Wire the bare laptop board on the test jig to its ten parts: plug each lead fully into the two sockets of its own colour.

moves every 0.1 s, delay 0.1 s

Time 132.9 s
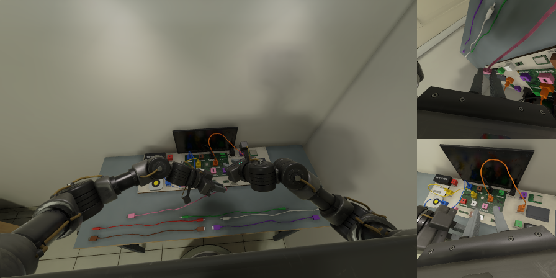C553 R526660334467572561587498549030e608635269 L521679317579561498461552576016e414627286 E495552

R561498517494507499500 L544472536468470501500
R562498516494509499500 L525471530472469500500
R561498516495511498500 L502471523475469498500
R555498513496512498500 L470485510478469497500
R548497512496511498500 L447499499478469496500
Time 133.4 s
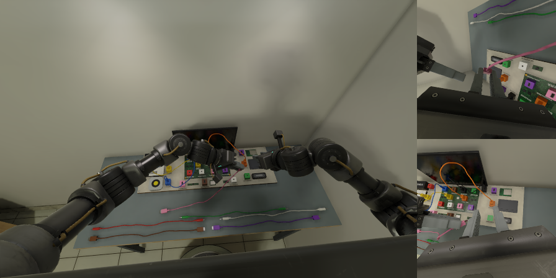C553 R555659342475577558592501539030e627619271 L537667331578562504438576517016e431624292 E495552

R539498510497508498500 L434510493477469496500
R529498508498506498500 L435513492476470496500
R517500504 L437517493472470497500
R507500502 L439520494469471497500e468507472
L440523495466472499500
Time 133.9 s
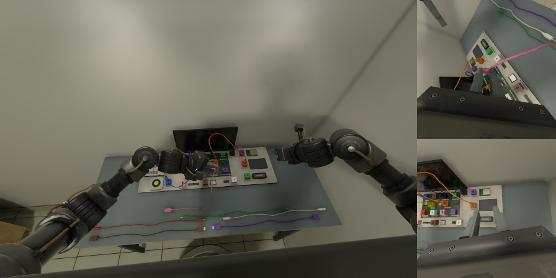C553 R577658347486581557597500524030e636612270 L507669331574564521454571447016e411633276 E495552

L442525496465473500500
L443531499464473502500
L450536500466476502500
L461537503472481503500
R501500500 L474535504479485502500
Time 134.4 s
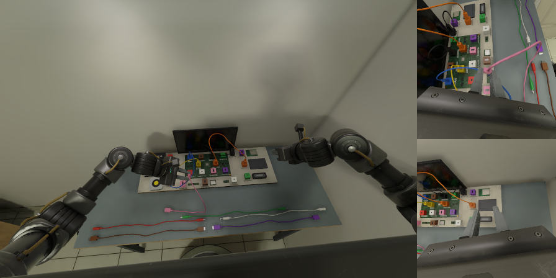C553 R577658347486581557597500524030e636612270 L481681330566574514487529405016e400632271 E495552

L486529505486491502500
L491523504492494502500
L496512503
L499505500499499500500
L500501500
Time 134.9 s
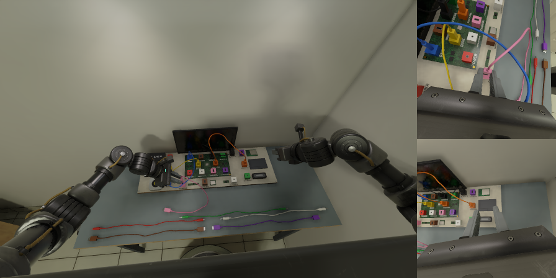C553 R577658347486581557597500524030e636612270 L470696332561579504507500400016e402631275 E495552

L500500500500500500500
hold
hold
hold
hold
L499503500
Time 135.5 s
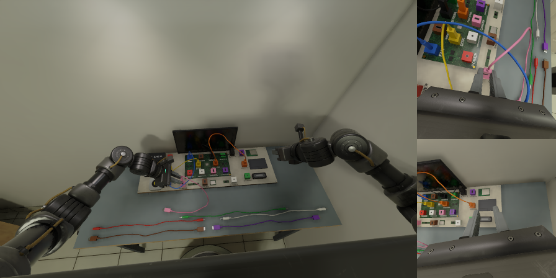C553 R577658347486581557597500524030e636612270 L470697332561579504507500400016e403631275 E495552

L499506500
L500507500
L500506500500500501500
L500505500
L500506500500500501500
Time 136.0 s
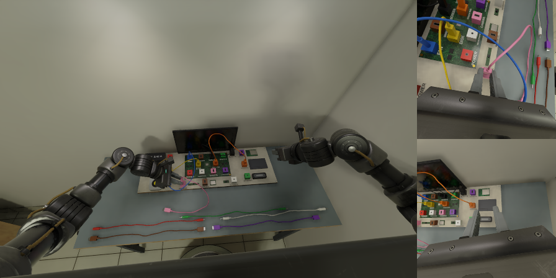C553 R577658347486581557597500524030e636612270 L470699332561579504507500400016e403631275 E495552

hold
hold
L500506500
hold
hold
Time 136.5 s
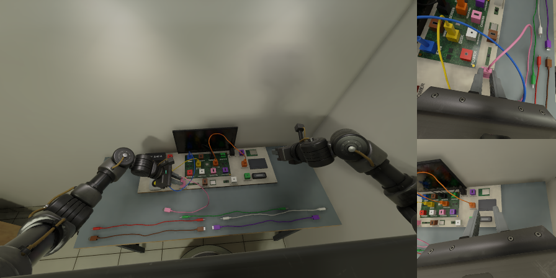C553 R577658347486581557597500524030e636612270 L470700332561579504506500400016e404631276 E495552

hold
L500506500500500502500
L500508500
L500511500500500503500
L500513500
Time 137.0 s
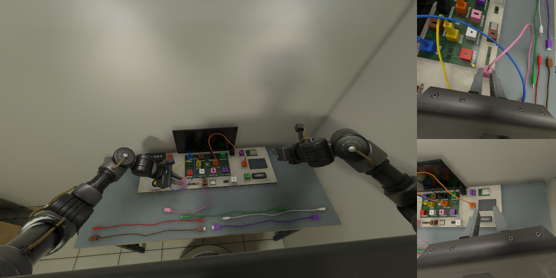C553 R577658347486581557597500524030e636612270 L470700332560580504506500400016e404631276 E495552

L499513500
hold
hold
hold
hold
L500505500500499501500
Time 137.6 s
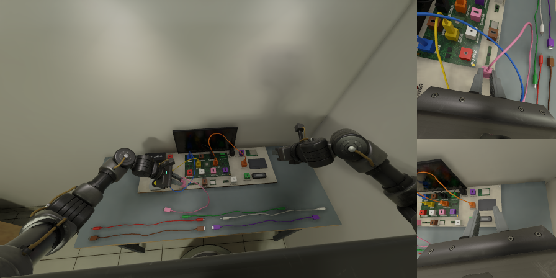C553 R577658347486581557597500524030e636612271 L470701333560580504506500400016e404631277 E495552

L500501500500499500500
L500499500
L500499500500500500500
hold
hold
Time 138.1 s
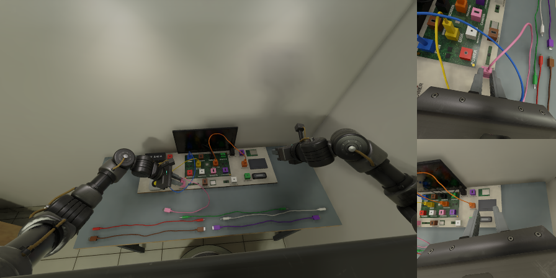C553 R577658347486581557597500524030e636612270 L470701332560580504507500400016e404631275 E495552

hold
L500499500500500499513
hold
hold
L500499500
R498501499501499499500 L498498500
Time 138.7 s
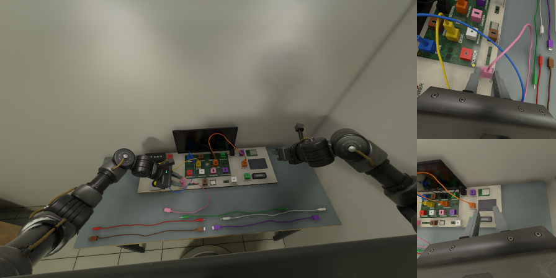C553 R577658347486581557597500524030e636612270 L470701332561579504507500400029e404631275 E495552

R491503497504496497500 L491489500
R483505493507492494500 L483478499
R479505490509490492500 L475469499502497499500
R479505489510489492500 L472467498504493498500
R480505490510489492500 L474472499508486495500
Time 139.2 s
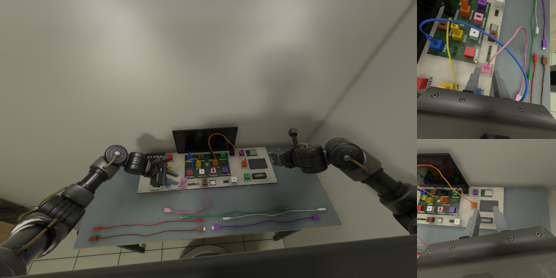C553 R571659345486577562594491532030e634616265 L464693332561579506508501400029e398629273 E495552

R483504491510490492500 L479478500512480492500
R484503492509491493500 L482484500514476491500e485518433
R485504492509491493500 L481485500514474491500e494518431
R486503493509490493500 L481485501513472491500e503517432
R486504493509490492500 L479485502512470492500e512517434
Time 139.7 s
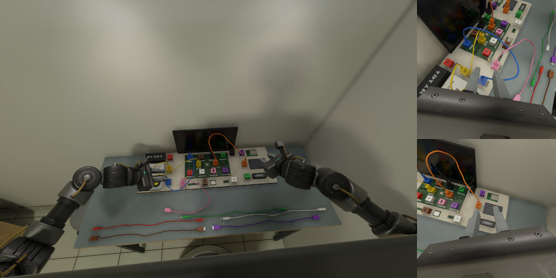C553 R562662341484569571585473545030e629627251 L453682332562567541542516411029e387635247 E495552

R483504493511488491500 L477485502510467494500
R481506492512487489500 L475484502507465496500
R478507490515484487500 L474484502503465500500
R473508488518480484500 L473485502498465503500
R468509486521476481500 L473486502494468505500
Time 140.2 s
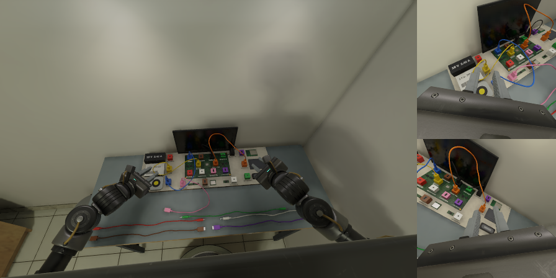C553 R553665337478558578567450555030e618636237 L442674333533554577583522449029e398643219 E495552

R465510485522474479500 L475488502492473505500
R462511484523472478500 L478490502492478504500
R462512483523471478500 L480491501492482502500
R462512483522470479500 L481491501493484499500
R462512482521470479500 L479491501493485497500
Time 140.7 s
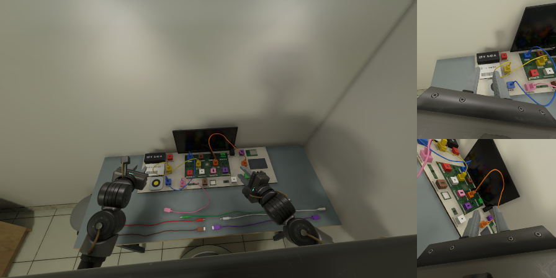C553 R535670329458538582516414548030e613639230 L429667334494564576596525486029e419650218 E495552

R461512483521470479500 L475490502492485492500e512502529
R461513483521470479500 L471488503491485488500e512501532
R461512483521470480500 L472488504492487487500e524501531
R461513483521470480500 L476490503493490489500
R462513483522470481500 L480493501494493491500
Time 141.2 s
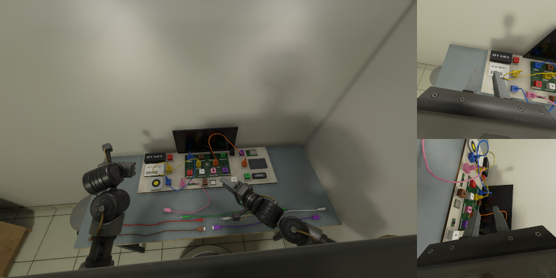C553 R515676320431531565466406508030e614638241 L417661335487575564599510508029e430651231 E495552

R461514483523470481500 L481493501495495492500
R460514482524471481500 L488496501497497495500
R461514483524471480500
R460515482525471480500
R460516483526472480500
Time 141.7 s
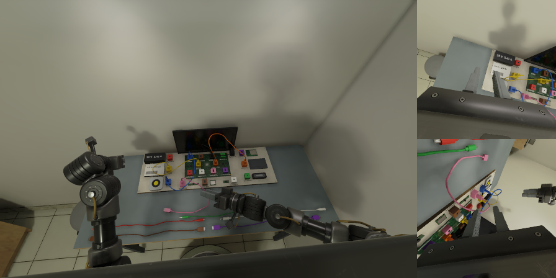C553 R495684311415537539447431450030e608639258 L410658336491581558599500515029e436650241 E495552

R459518482526473480500
R458519483527474479500
R459521483525476481500
R462522485522479483500
R471522489515486488500
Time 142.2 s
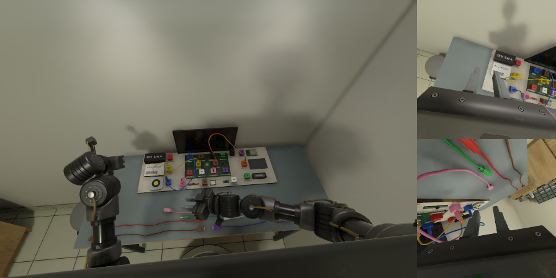C553 R474693303418554520466482408030e591640274 L410658336491581558599500515029e435650241 E495552

R479519493509492492500
R489513496504496496500
hold
R500501499
hold
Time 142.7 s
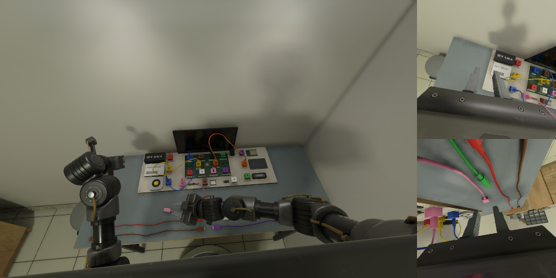C553 R465701300423561517479501402030e579641278 L410658336491581558599500515029e435650241 E495552

hold
hold
R493507502500499500496
R487513503500498500500
R483517504500497500500
R484517504500497500500 L499500500
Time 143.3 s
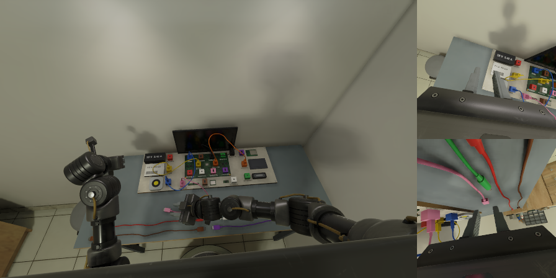C553 R462704301423561516480500402025e575641278 L410658336491581558599500515029e435651241 E495552

R485514503
R488511502
R492507501
R495504501
hold
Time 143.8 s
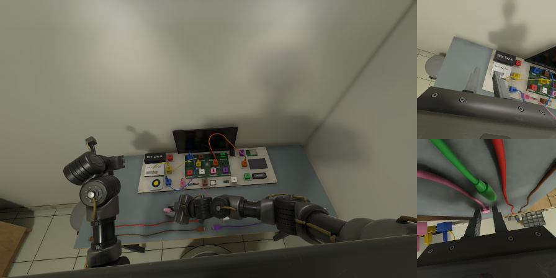C553 R455710302422561514483500402026e565642279 L410658336491581558599500515029e435650241 E495552

hold
hold
R499501501500500500474
hold
R499501500
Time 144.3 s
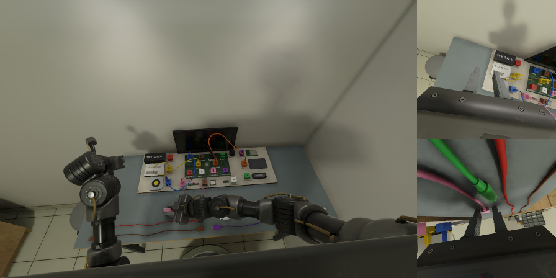C553 R455710302422561514483500402022e565641279 L410658336491581558599500515029e435650241 E495552

hold
hold
R500496500
R500489500
R500480500
R500476500
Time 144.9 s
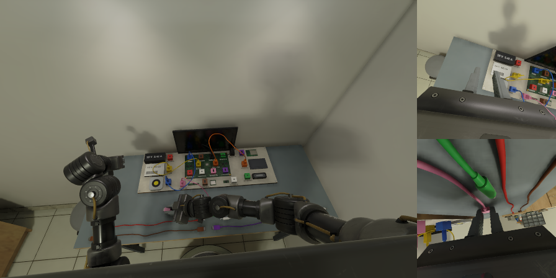C553 R455709302422561514483500402016e566641279 L410658336491581558599500515029e435650241 E495552

R500483500
R500492500
hold
hold
hold
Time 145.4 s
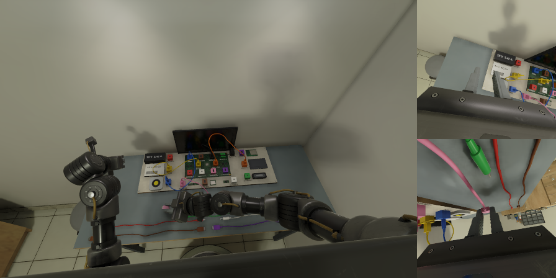C553 R455702302422561514483500402016e568640281 L410658336491581558599500515029e435650241 E495552

R502487501498501500500
R506472503496504501500
R515460510488510502500
R524457515480516504500
R532459521473521506500
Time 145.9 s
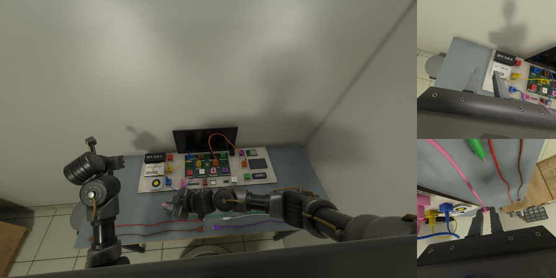C553 R458693303422561514476493403016e574639283 L410658336491581558599500515029e436650241 E495552

R537465524469524506500
R538473525466524506500
R537477526465523505500
R535482525464521504500
R533484525463521502500
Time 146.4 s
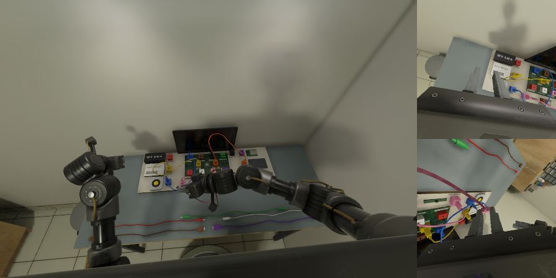C553 R475676315421561513446444437016e589635285 L410658336491581558599500515029e435650241 E495552

R533487526461521501500
R532488526461522499500
R531491527462523497500
R530495527463524495500
R529501527464525494500
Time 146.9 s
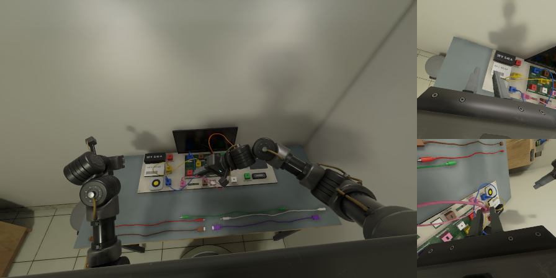C553 R492669328423564501436423507016e596627292 L410658336491581558599500515029e435650241 E495552

R527507527465526492500
R524516526467528491500
R521523524468530490500
R517532521469532490500
R512537518472532490500
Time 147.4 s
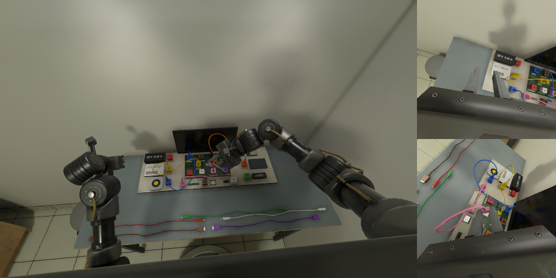C553 R506674341431572494450457575016e594622300 L410658336491581558599500515029e435650241 E495552

R508541513476530490500
R505540510480526492500
R502533507487518495500
R501524505493511497500
R501513503
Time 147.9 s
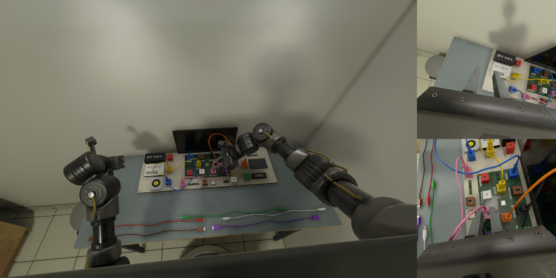C553 R510693348438578495489498599016e583623301 L410658336491581558599500515029e435650241 E495552

R500505501
R500501500500500500500
hold
hold
hold
R500503500
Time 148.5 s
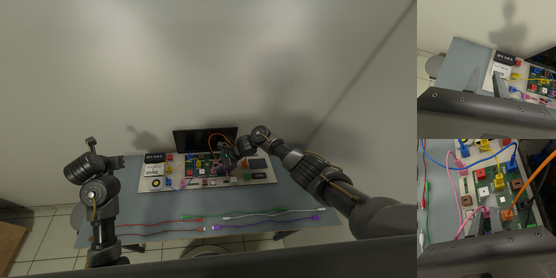C553 R510697349439579496493500600016e581624301 L410658336491581558599500515029e435650241 E495552

R500506500500501499500
R500507499
R501506499
R501506500
R500506500500500499500
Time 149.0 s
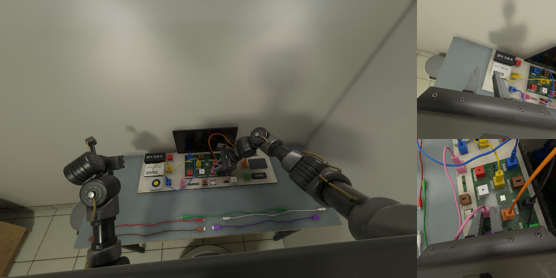C553 R510699349439579496494500600016e581624301 L410658336491581558599500515029e435650241 E495552

R500505500
hold
hold
R500505500
R500508500500500498500
R500511500
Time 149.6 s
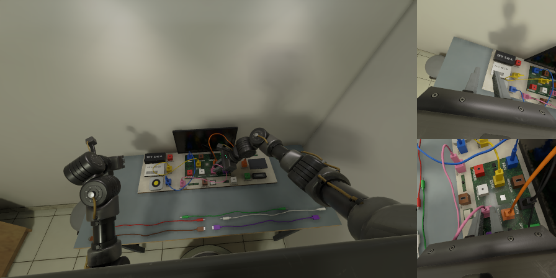C553 R510700349440580496494500600016e580624302 L410658336491581558599500515029e435651241 E495552

R500512500500500497500
R500510500
R500511500500500498500
hold
hold
